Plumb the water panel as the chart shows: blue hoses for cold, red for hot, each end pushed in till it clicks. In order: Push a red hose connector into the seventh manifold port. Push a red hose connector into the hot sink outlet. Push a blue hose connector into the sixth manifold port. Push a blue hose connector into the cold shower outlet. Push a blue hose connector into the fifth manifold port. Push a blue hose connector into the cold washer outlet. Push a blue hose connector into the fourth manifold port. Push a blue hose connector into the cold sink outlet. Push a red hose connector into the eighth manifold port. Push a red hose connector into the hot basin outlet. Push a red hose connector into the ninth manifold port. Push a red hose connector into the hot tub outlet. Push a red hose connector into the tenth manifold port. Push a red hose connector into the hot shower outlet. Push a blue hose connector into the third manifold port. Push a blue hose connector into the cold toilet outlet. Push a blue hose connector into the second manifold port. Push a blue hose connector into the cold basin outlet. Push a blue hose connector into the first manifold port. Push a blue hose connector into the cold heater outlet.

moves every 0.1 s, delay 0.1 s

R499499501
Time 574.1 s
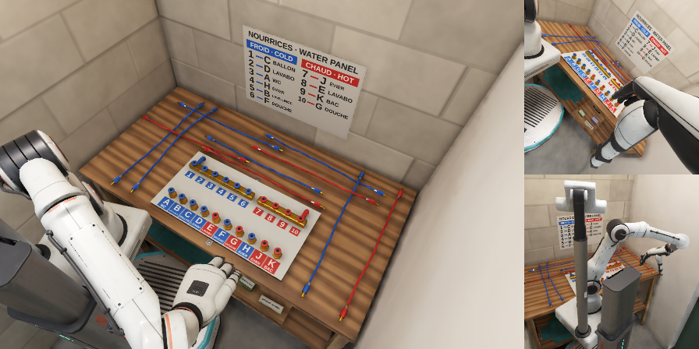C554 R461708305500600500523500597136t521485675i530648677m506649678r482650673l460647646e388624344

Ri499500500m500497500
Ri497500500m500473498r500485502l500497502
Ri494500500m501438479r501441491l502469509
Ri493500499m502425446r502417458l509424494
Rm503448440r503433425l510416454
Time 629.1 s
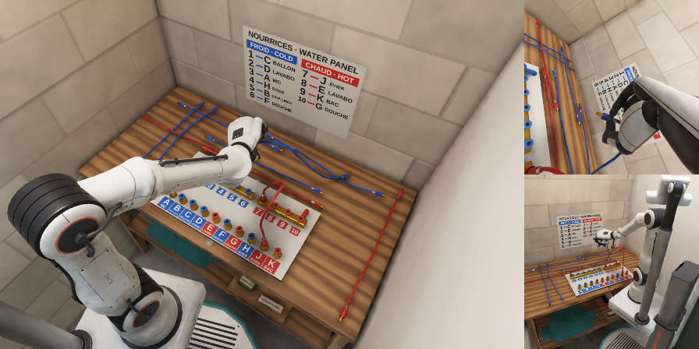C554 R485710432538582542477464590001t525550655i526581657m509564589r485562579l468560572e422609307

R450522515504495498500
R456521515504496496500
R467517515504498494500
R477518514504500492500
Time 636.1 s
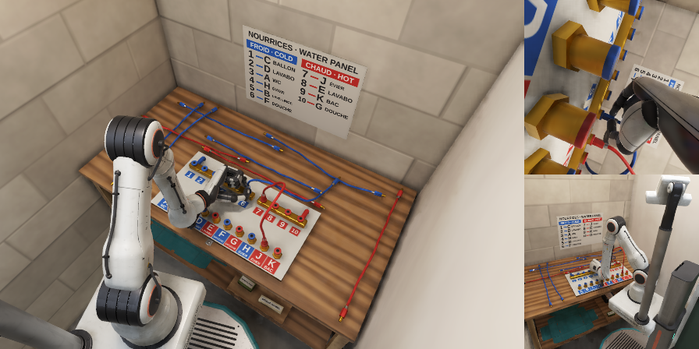C554 R483763425593535515484500599000t522551654i526580657m509564589r485562579l468560572e429634366

R499499499500501500500t500498500i500502500
R498498499t500498500i500502500
R495495498t500495500i499507500m500499502r500499502l500499502
R491490498501501501500t501496500i499506499m500499508r500500505l501496504
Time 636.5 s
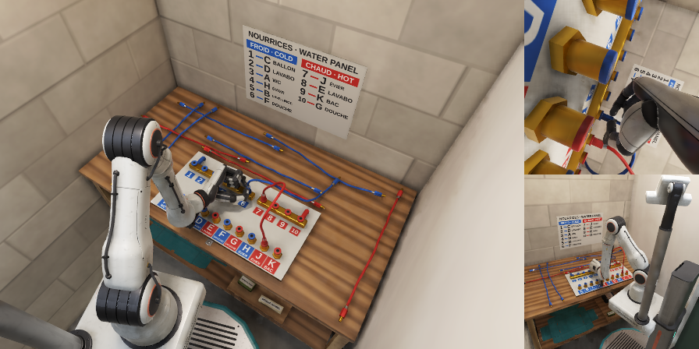C554 R482762425593535514485500599004t522548654i526583657m509564589r485562579l468560572e428634366

R487486499501503501500m500497510r500498506l501496508
R485481503503507500500t502499501m500499510r500497509l501499505
R485476507505512500500m500500508r500497507l501500503
R490473511508518501500t501500500m500500503r500500503l501500502
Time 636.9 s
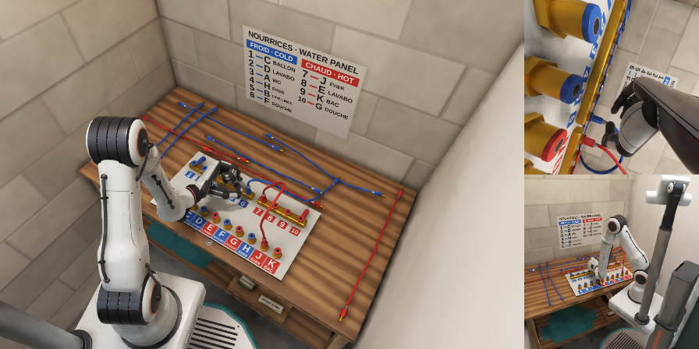C554 R476755425593535509492496600009t524544655i525589656m509561601r486558588l469556579e422630362

R496471514511522502500m500501503r500500503l501500502
R505470515513525505500l500500502
R515470515514526509500l500500502
R527472514517526512500r500499502l500500502
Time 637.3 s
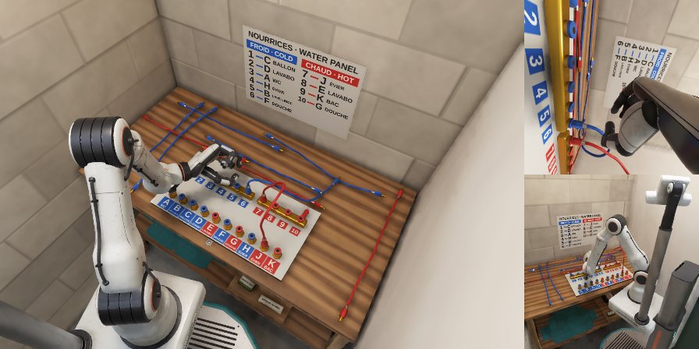C554 R476743430589543484526480594010t524544654i525589656m509562605r486558592l469556582e416627359

R538475513520525513500l501500502
R549479510521524513500
R557482509522524513500l501499501
R561489506523522511500
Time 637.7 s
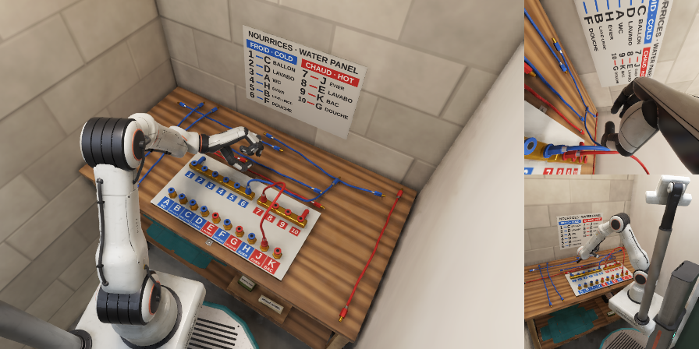C554 R492735435568567470564466569010t524544654i525589656m509562605r486557594l470556584e423626357

R566494504524521509500
R566500501523520507500
R566505500523521506500
R565511498524521505500
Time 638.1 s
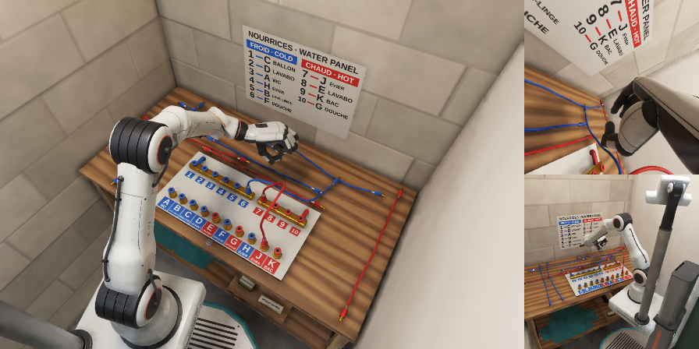C554 R519735439547585477587461530010t524544654i525589656m509562605r486557594l470555584e435629359

R564517496524521504500
R558523493525522502500
R551529491526523501500
R541536489527523499500
